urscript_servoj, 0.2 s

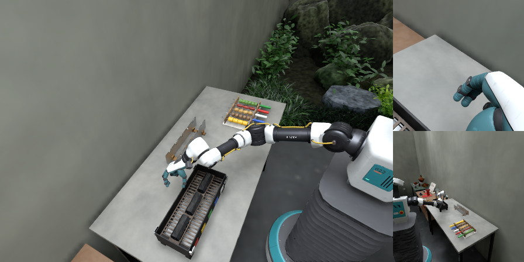R joints 19 67 83 45 -66 62, 503 -655 154, 29 18 -94, 51 -86 0, 58, tips 15 10 124, 24 83 125, 6 83 125, -10 40 66, -21 39 59. Torso joints 293. Base. Camera 825 -172 1030, -51 -51 -69, -66 75 -6
servoj([0.3403, 1.1657, 1.4482, 0.7876, -1.1474, 1.0821])
rq_move(100)
set_thumb([0.015, 0.010, 0.124])
set_index([0.024, 0.083, 0.125])
set_middle([0.006, 0.083, 0.125])
set_ring([-0.010, 0.040, 0.066])
set_little([-0.021, 0.039, 0.059])
set_torso([0.293])
set_base([0.000, 0.000, 0.0000])

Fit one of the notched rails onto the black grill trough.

servoj([0.3405, 1.1642, 1.4511, 0.7843, -1.1484, 1.0845])
set_little([-0.021, 0.039, 0.060])
set_base([-0.024, -0.021, -0.0651])
